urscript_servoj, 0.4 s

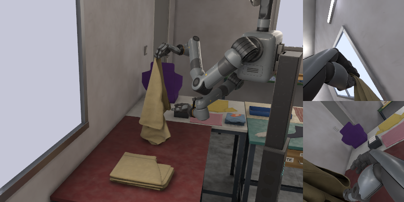R joints 26 -1 -71 72 128 98 9, 503 61 258, 96 19 -19, 17 -98 -9, 52, tips 17 13 123, 27 81 124, 6 82 125, -16 82 121. L joints 40 5 -33 104 109 110 -124, 614 123 587, 48 63 -61, -27 -55 -79, 0, tips 14 -40 124, 24 -52 125, 6 -52 125, -13 -47 121. Torso joints 945. Base. Camera -267 1720 911, 47 -82 -32, -86 -50 3
servoj([0.4591, -0.0158, -1.2465, 1.2526, 2.2288, 1.7090, 0.1614]) # right
rq_move(118) # right
set_thumb([0.017, 0.013, 0.123]) # right
set_index([0.027, 0.081, 0.124]) # right
set_middle([0.006, 0.082, 0.125]) # right
set_ring([-0.016, 0.082, 0.121]) # right
servoj([0.6942, 0.0959, -0.5710, 1.8081, 1.8978, 1.9249, -2.1705]) # left
rq_move(255) # left
set_thumb([0.014, -0.040, 0.124]) # left
set_index([0.024, -0.052, 0.125]) # left
set_middle([0.006, -0.052, 0.125]) # left
set_ring([-0.013, -0.047, 0.121]) # left
set_torso([0.945])
set_base([0.000, 0.000, 0.0000])

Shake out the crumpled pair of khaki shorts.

servoj([0.6073, -0.1185, -1.2204, 1.0040, 2.3698, 1.6793, 0.2327]) # right
rq_move(117) # right
set_thumb([0.016, 0.012, 0.123]) # right
set_middle([0.006, 0.081, 0.125]) # right
set_ring([-0.016, 0.081, 0.121]) # right
servoj([0.6936, 0.0957, -0.5722, 1.8103, 1.8959, 1.9262, -2.1717]) # left
set_thumb([0.021, -0.074, 0.107]) # left
set_index([0.022, -0.031, 0.115]) # left
set_middle([0.006, -0.041, 0.119]) # left
set_ring([-0.013, -0.047, 0.120]) # left
